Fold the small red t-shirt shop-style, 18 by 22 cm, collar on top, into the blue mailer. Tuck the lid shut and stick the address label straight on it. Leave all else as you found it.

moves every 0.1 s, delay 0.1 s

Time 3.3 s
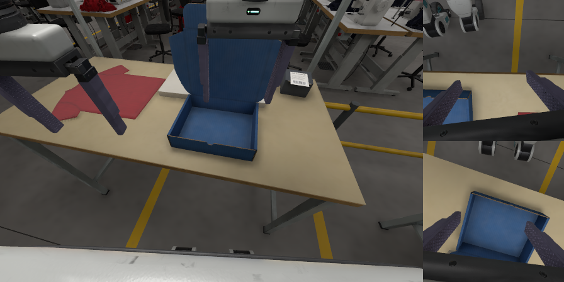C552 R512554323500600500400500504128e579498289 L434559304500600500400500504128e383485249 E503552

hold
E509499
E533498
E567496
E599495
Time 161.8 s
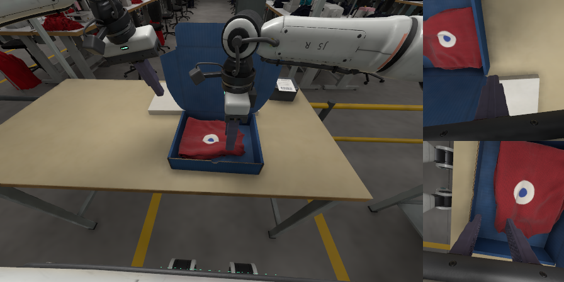C549 R512587326500600500504500600048e580519295 L457567359518596524402517504000e395513288 E503549

R506505518
R505505514
R503504508
hold
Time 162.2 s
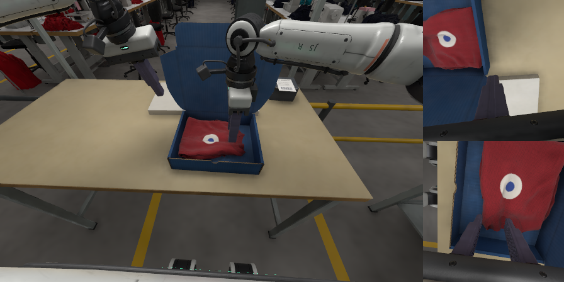C549 R515589335500600499504501600044e579521296 L457567359518596524402517504000e395513288 E503549

hold
hold
hold
R503503501
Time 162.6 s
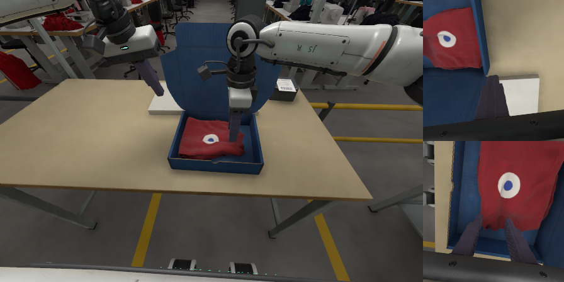C549 R515589335500600499504501600044e579522296 L457567359518596524402517504000e395513288 E503549

R506507502
R507511503
R507513503500500500503
R507515503
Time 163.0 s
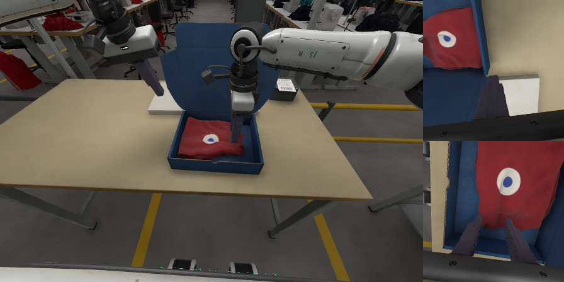C549 R517593336500600500504500600044e580523296 L457567359518596524402517504000e394513288 E503549

R506517503500500500504
R505518502
R504518501
R502516501
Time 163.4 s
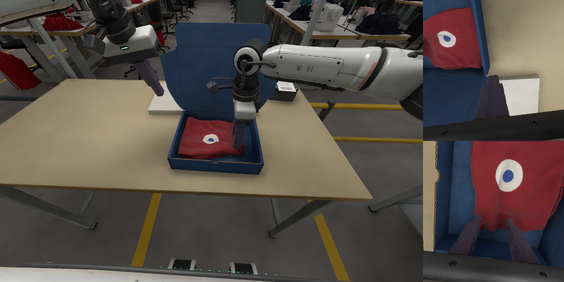C549 R520600337500600499504501600048e582527296 L457567359518596524402517504000e394513288 E503549

R501516501
R501514501
R501511500501500500503
R500506500
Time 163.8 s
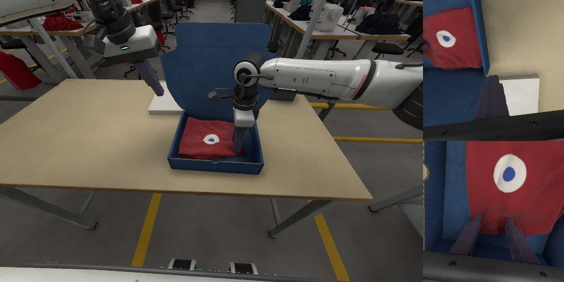C549 R520607338500600500504500600048e582530296 L457567359518596524402517504000e394513288 E503549

hold
R500500500500500500497
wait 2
R500500500500500500509
hold
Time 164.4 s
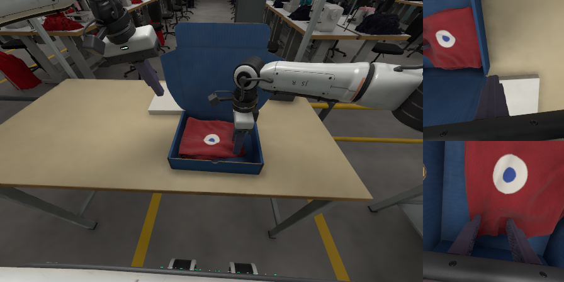C549 R520608338500600500504500600048e582531296 L457567359518596524402517504000e394513288 E503549

hold
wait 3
R500501500
R500502500500500500506
R500502498
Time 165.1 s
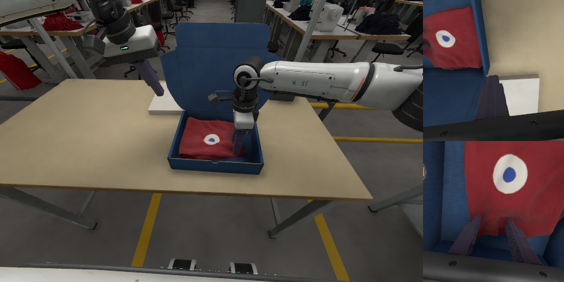C549 R520608338500600500504500600050e582531296 L457567359518596524402517504000e395513288 E503549

R500501497500500500513
R500501496
R500501496500500500519
R500501497
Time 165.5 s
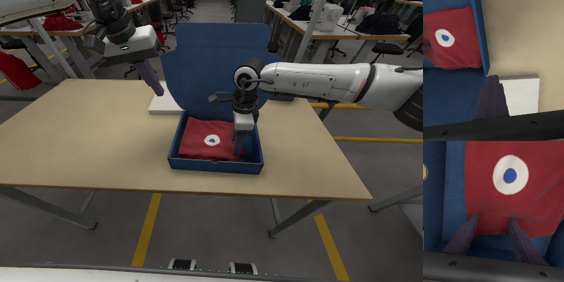C549 R520608337500600500504500600063e583531296 L457567359518596524402517504000e395513288 E503549

R500500496500500500507
R500500496
R500501496500500500506
R500501497
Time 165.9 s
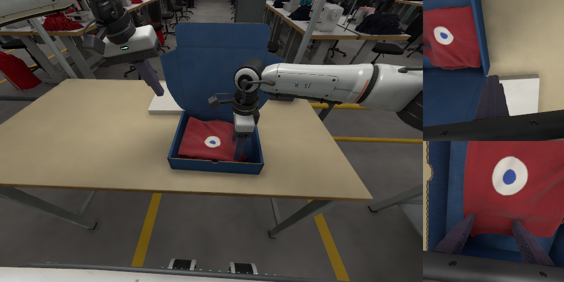C549 R520608335500600500504500600076e584531296 L457567359518596524402517504000e394513288 E503549

R500500497
R500500497
hold
hold
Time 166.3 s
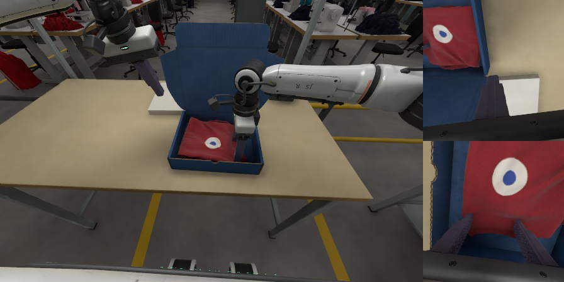C549 R520608334500600500504500600081e584531296 L457567359518596524402517504000e395513288 E503549

hold
hold
R500493500
R499485500
R499479500
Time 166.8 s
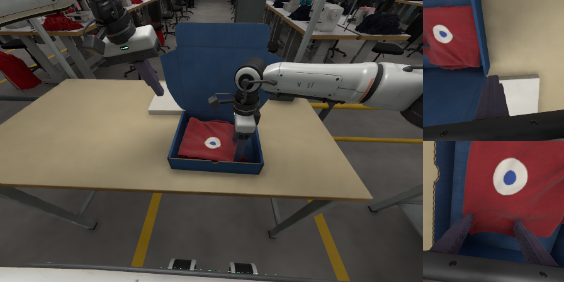C549 R520606333500600500504500600082e584530295 L457567359518596524402517504000e394513288 E503549

R500476501e498485499
R501473501
R500471501500500499497
R500470501
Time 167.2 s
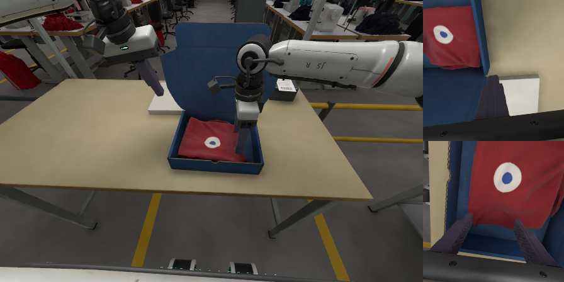C549 R520595334500600500504500600082e584524295 L457567359518596524402517504000e395513288 E503549

R500469502500500500491
R501468504
R501468505499500500495
R500470505
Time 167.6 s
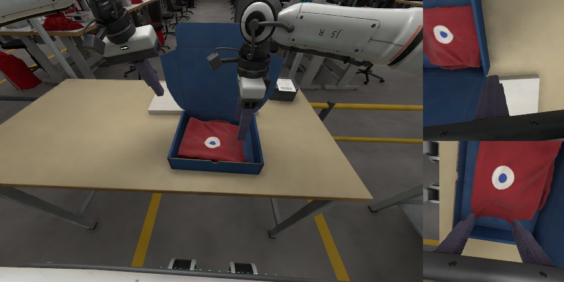C549 R520581335500600500504500600068e583518294 L457567359518596524402517504000e394513288 E503549

R500471506500500500495
R502474507
R502476507500500500497
R501480506
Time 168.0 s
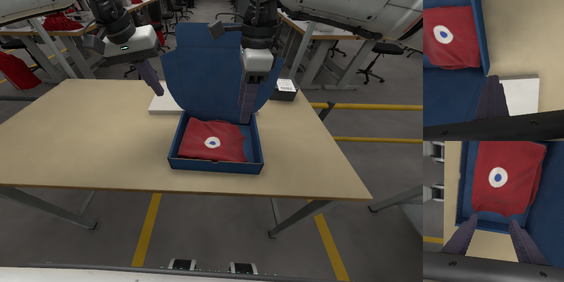C549 R521569338500600500504500600060e580513293 L457567359518596524402517504000e394513288 E503549

R501484505
R500491503
R500497501
hold
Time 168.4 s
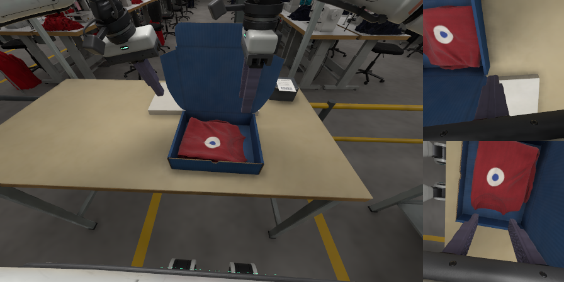C549 R521563339500600500504500600060e578510293 L457567359518596524402517504000e395513288 E503549

hold
R503497501 L505502500
R506494502500500500496 L511505500501500501500
R509491503 L515508499
R510490503500500500494 L516509499501500501500
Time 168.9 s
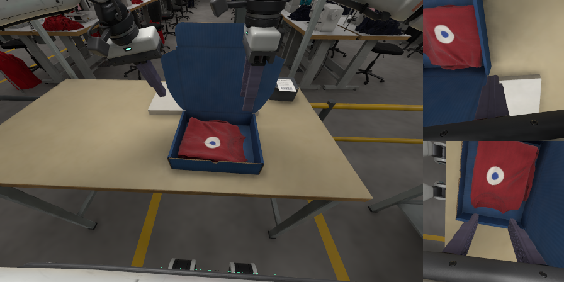C549 R522562340500600500504500600060e578510293 L459568359517595524402517504000e396513289 E503549

R511489503 L518512499501500502500
R512488503500501500492 L519514500502500502500
R513487504 L518516501502500501500
R513487504500500500497 L517518501502500501500e511502507
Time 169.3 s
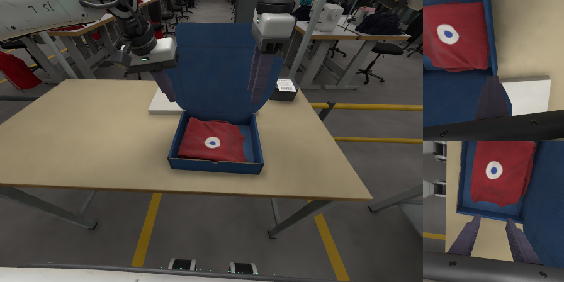C549 R527557341500600500505500600050e580508291 L467573359515595526401514504000e400513292 E503549

R513486504 L516521501502500501500e512501507
R514486505 L515522502502500501500
R514486505500501499500e500488494 L513523502502500501500
R514486504500501499495e501485491 L510525503502499502500
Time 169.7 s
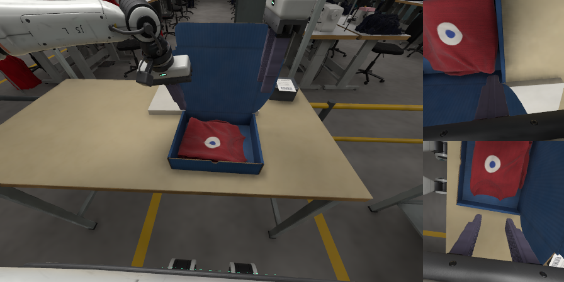C549 R533551343500600500505500600047e581506290 L474582360513595529401512505000e405515295 E503549

R514486504e500489494 L507525503
R514487504500501500497e501493496 L506524504501500501500
R512487504e499492496 L504524504502500502500
R512488504e497490495 L503523504
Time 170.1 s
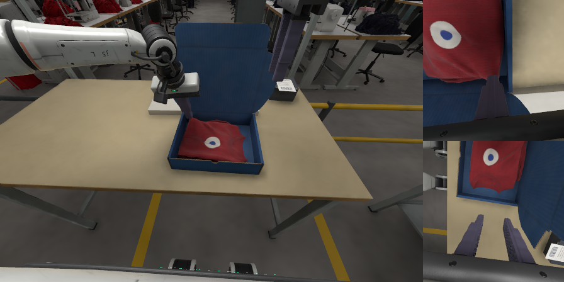C549 R539545345500600500506500600039e581501288 L478593361511595531401510504000e409519298 E503549

R511489503 L502521503502500501500
R510489503500500500496 L500519503
R509491503 L500516503501500501500
R507493503 L500514503501500501500
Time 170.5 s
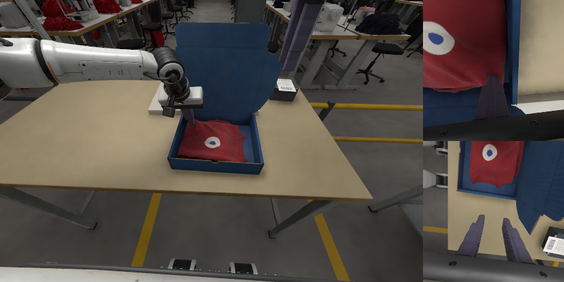C549 R544539346500600499507501600035e580498286 L479602362509594533400508504000e411523300 E503549

R504496501 L500508501
hold
hold
hold
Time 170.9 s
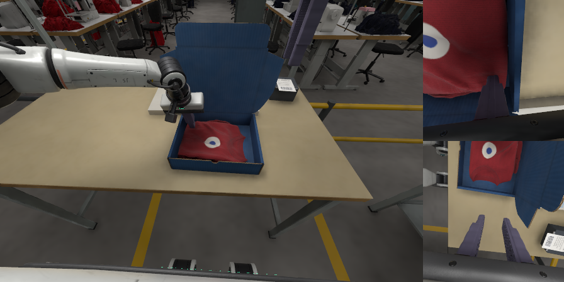C549 R546537347500600499506500600035e580497286 L479606363508594534400507504000e412524301 E503549

L500496499
L499491498
L499488497
L498487496
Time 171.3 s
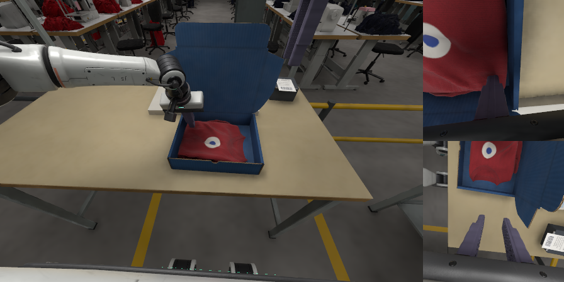C549 R546537347500600500507500600035e580497286 L479604363508594534400507504000e412523300 E503549

L497487495
L497486495500499500500
L497484494499497500500
L496483493499495499500
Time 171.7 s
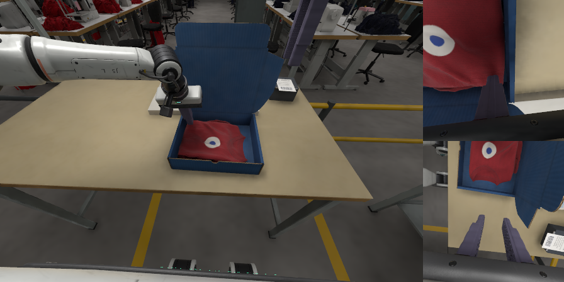C549 R546537347500600500507500600035e580497286 L477598361508594534400507504000e409520299 E503549

L495483493498491499500
L495483494497488499500
L495483493497486498500
L494481493497485498510
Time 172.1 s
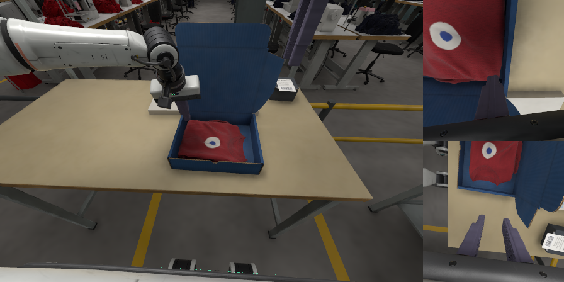C549 R546537347500600500507500600035e580497286 L476591358505595532401508491000e409516297 E503549

L493481492496485498507
L493481493496485498508
L492481493496485498500
L492480493496485498500
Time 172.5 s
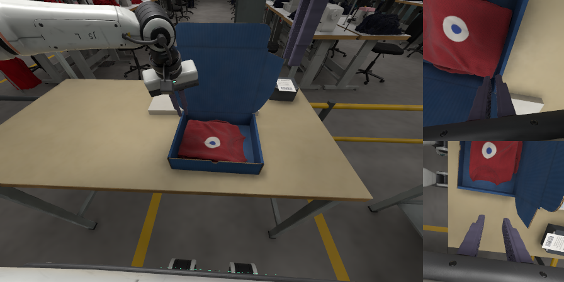C549 R546537347500600500507500600035e580497286 L473582354501596528406510468010e408512296 E503549

L492480493497484498506
L491479494497484498508e501487495
L491479495496484498500
L492479495496484498503
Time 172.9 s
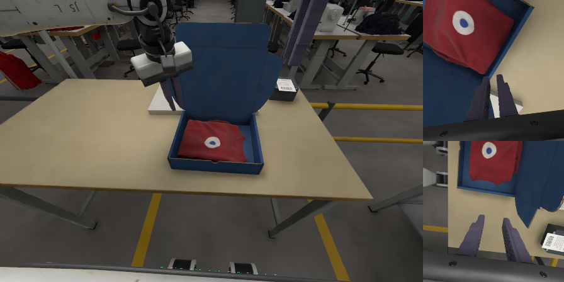C549 R546537347500600500507500600035e580497286 L469573351498597523417511446014e408508294 E503549

L492479496496484498500
L492480496496485498504
L493480497497485498500
L493479498497485498503
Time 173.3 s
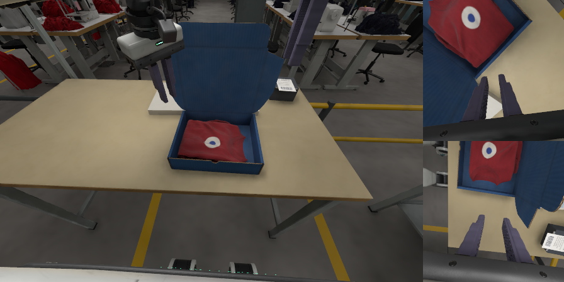C549 R546537347500600500507500600035e580497286 L465564349497599516433510427021e408504292 E503549

L493479499496485498500
L494480500497485498503
L495481502497486499500
L495481502497487499503
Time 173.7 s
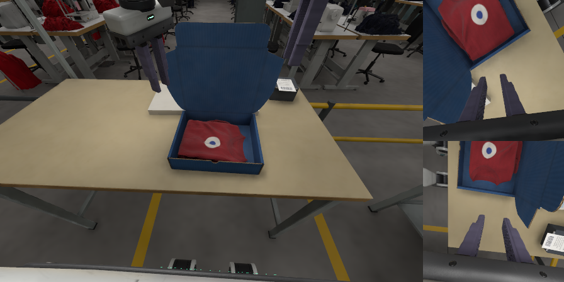C549 R546537347500600500507500600035e580497286 L462555349497599511452508413027e410500291 E503549

L496481502497487498500
L496482503497487498500
L497484504498488499500
L498486504498489499504
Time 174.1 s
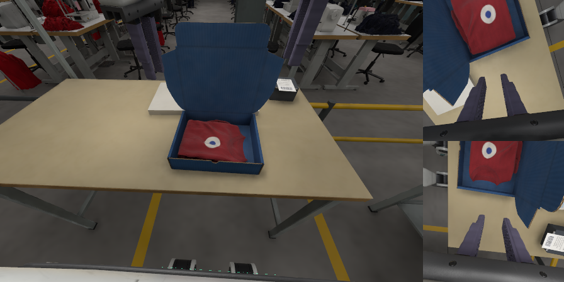C549 R546537347500600500507500600035e580497286 L460546350498600505471504404030e414498291 E503549

L498486504498490499500
L498487504498491499500
L499489504498492499500
L499491504498493499500
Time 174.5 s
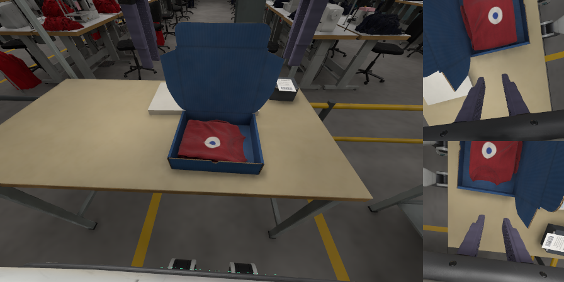C549 R546537347500600500507500600035e580497286 L459540352499600502486502401034e419496292 E503549

L499494502499496500500
L500498501500498500503
hold
hold
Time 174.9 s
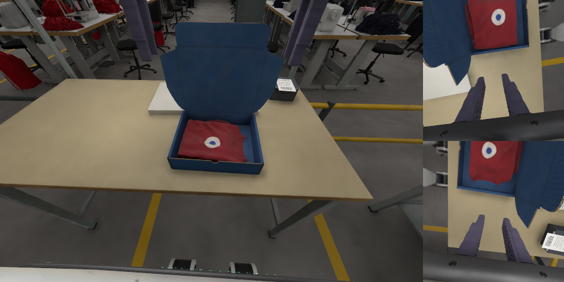C549 R546537347500600500507500600035e580497286 L459537353500600500494500400034e422496293 E503549

hold
L500500500500501500503
hold
hold
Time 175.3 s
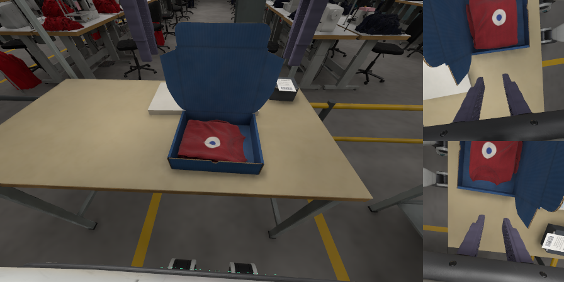C549 R546537347500600500507500600035e580497286 L459537353500600500493500400037e422496293 E503549

B501500500
B510500500
B525500500
B538500501
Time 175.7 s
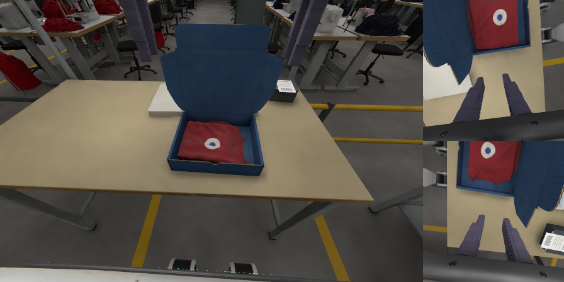C549 R546537347500600500506500600035e580497286 L459537353500600500493500400037e422496292 E503549

B543500501
B538500500
L500499498 B524500500
hold
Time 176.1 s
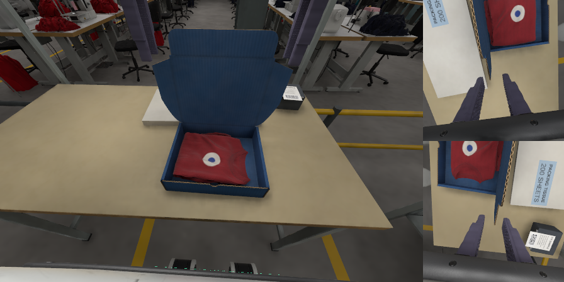C549 R546538347500600499507501600035e580497284 L459538353500600500493500400037e422496291 E503549

hold
R500498498
hold
hold
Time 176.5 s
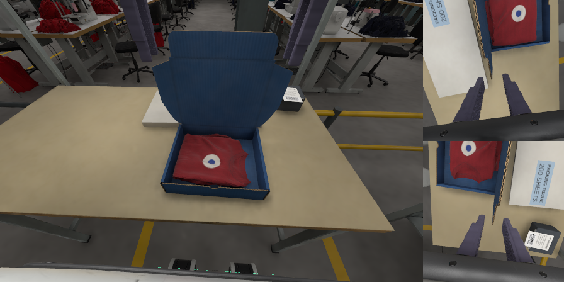C549 R546537347500600500507500600035e580497286 L459537353500600500493500400037e422496293 E503549

hold
hold
R500503500 L501503500
R500506500 L501506501
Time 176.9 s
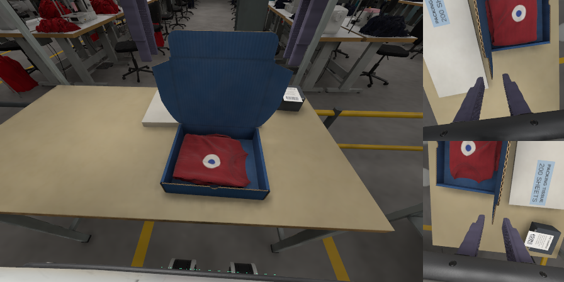C549 R546537347500600500507500600035e580497286 L459537353500600500493500400037e422496293 E503549

R500508499 L501508501
R500509499500500500497 L501510501500500500497
R500511499 L502511501
R500512499 L502511501500500500487
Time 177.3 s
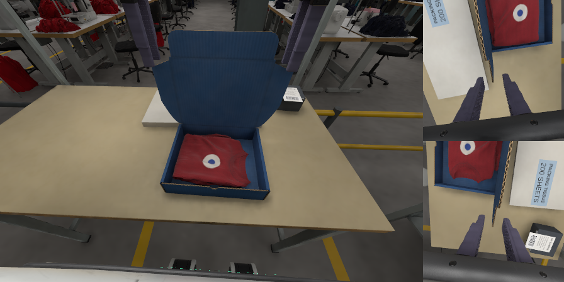C549 R546541347500600500506500600035e582498286 L460541353500600500493500400037e421497293 E503549

R500512499 L502511501
R500511499500501500482 L502511501500501500491
R500510500 L502511501
R500510500500500500494 L501510500500500500494
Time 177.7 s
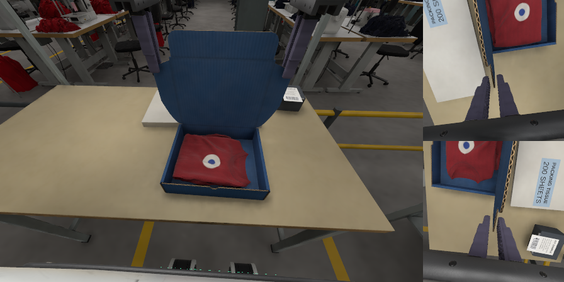C549 R546546346500600500507500600015e585500286 L461546353500600500492500400015e420499294 E503549

R500509499 L501508500
R500507499 L501507501
L501504501
R500501500500501500500
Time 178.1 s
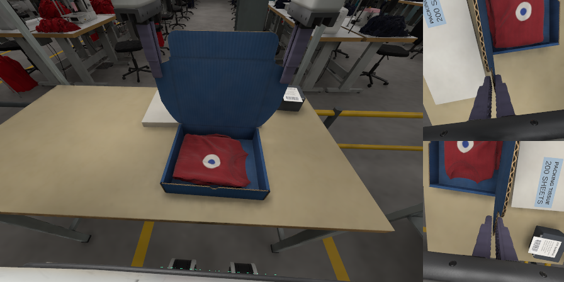C549 R546550346500600500507500600008e586502286 L461550354500600500492500400008e419501295 E503549

R500500499500504500500 L500500499500497500500
R500500498500507500500 L500500497500493500500
R500500497500509500500 L500499497500491500500
R499499496500510500500 L500499496500490500500
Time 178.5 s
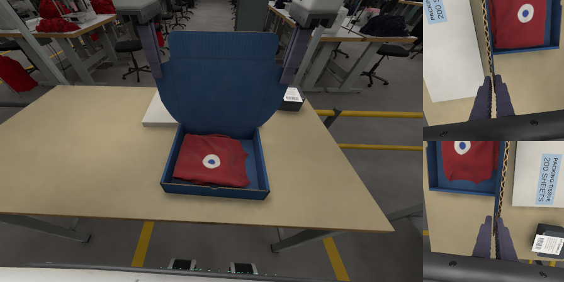C549 R546550346500600500515500599008e587502286 L461550353500600500499500400008e418501294 E503549

R499499496500511500500 L500500496500489500500
R499500496500512500500 L500500496500488500500
R498500496500512500500 L501500496500487500500
R498500495500513500500 L501500496500486500500
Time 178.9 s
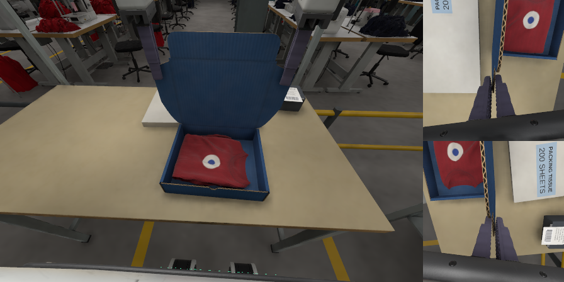C549 R546550344501600500532500595008e588501285 L461550351500600500517500401009e417500294 E503549

R497500495500514500500 L502500495500486500500
R497500496500515500500 L502500495500486499500
R496500496500516501500 L503500495499485499500
R496500495500516501500 L504500494499484500500
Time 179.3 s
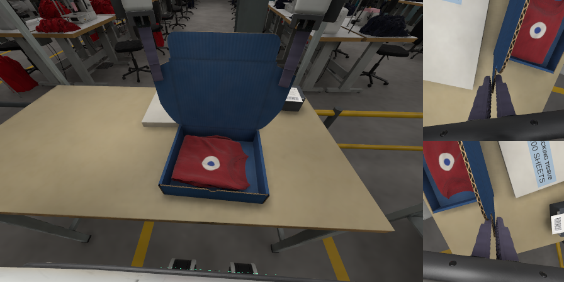C549 R545550342501600500551499586009e589500284 L462550349500600501537501407009e415499292 E503549

R495500495499516500500 L505500494500483500500e500494496
R494500495499517500500e497494498 L505500494500483499500e500494496
R493500496500517501500 L506500495499483499500
R493500496500517501500 L506500495500483499500
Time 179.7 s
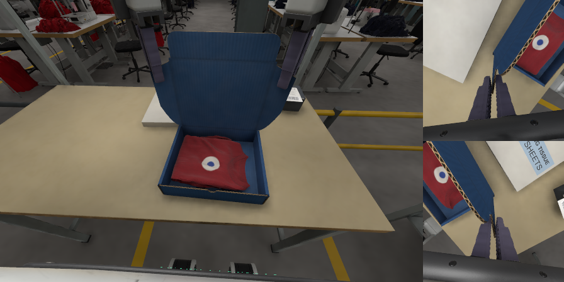C549 R544550340501600500571499570009e589499283 L462550347500600500560500420009e415497291 E503549

R493500497500517501500 L507500495500483499500
R492500497500518500500 L507500496500483499500
R492500497500518500500 L507500496500483500500
R492500497500517501500 L507499496500482500500
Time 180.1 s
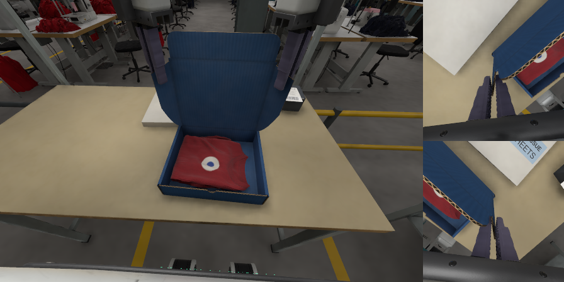C549 R542550338501600499587499549009e589497282 L464550345500600500578500438009e415496290 E503549

R492499498500517501500 L507499497500483499500
R492499499500517501500 L507500497500483499500
R492500499501516500500 L508500497500483499500
R492500499501516500500 L508500498500484499500
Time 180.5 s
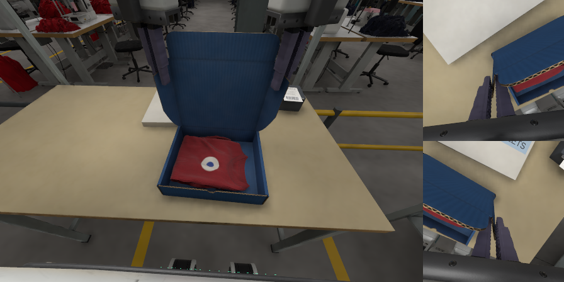C549 R540550338501600499597499525009e588496282 L466550344500600500592500461009e416494290 E503549

R494499499500510501500 L506499499500490500500
hold
hold
R500500500500500500500 L500500500500500500500
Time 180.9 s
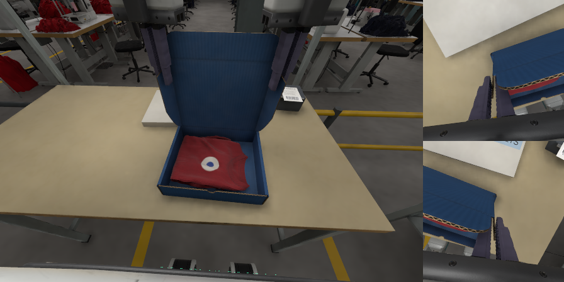C549 R538550337501600499599500513008e587495282 L468550344499600500596501473009e417493289 E503549

hold
hold
hold
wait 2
R498500500500503500500 L502500500500498500500
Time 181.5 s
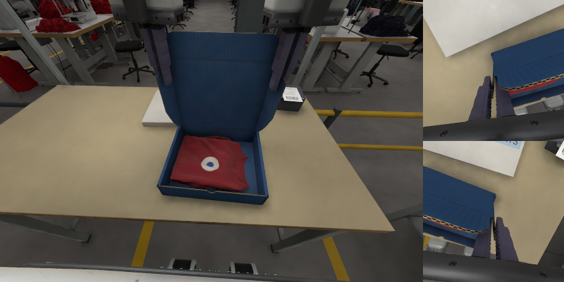C549 R539550337501600499599499513008e587495282 L468550344499600500596501473008e417493290 E503549

R497500499500506500500 L502500499500495500500
R496500499500508500500 L503500499500492499500
R496500500500510501500 L504500499500491499500
R496499500500511501500 L505499499500490500500
